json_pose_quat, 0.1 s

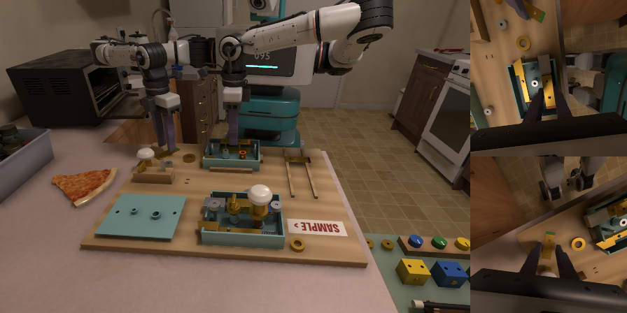R 358 -257 950, 0 0 -100, 44 90 0, 37. L 312 -53 971, 0 0 -100, -99 -14 0, 25. Base. Camera 968 95 1331, -83 -18 -53, -22 98 0
{"right": {"position": [0.358, -0.257, 0.950], "rotation": [0.002, 0.226, 0.974, 0.000], "gripper": 0.037}, "left": {"position": [0.312, -0.053, 0.971], "rotation": [0.001, 0.755, -0.655, 0.000], "gripper": 0.025}, "base": [0.000, 0.000, 0.000]}

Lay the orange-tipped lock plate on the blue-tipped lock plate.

{"left": {"position": [0.312, -0.053, 0.969], "rotation": [0.001, 0.756, -0.655, 0.000], "gripper": 0.015}}
